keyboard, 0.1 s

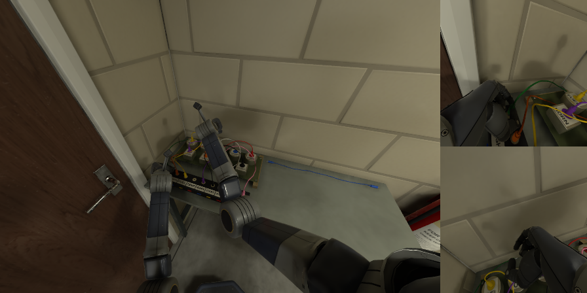R -69 432 647, -49 64 59, 77 -1 64, 10, tips 17 29 106, 18 65 108, 7 44 74, -10 40 66, -22 39 60. L -253 560 485, 25 69 68, 94 0 -35, 0, tips 16 -36 105, 19 -56 108, 7 -43 64, -10 -41 57, -22 -41 51. Base. Camera 624, 0 66 75, 100 0 0

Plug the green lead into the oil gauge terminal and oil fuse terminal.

L> r3
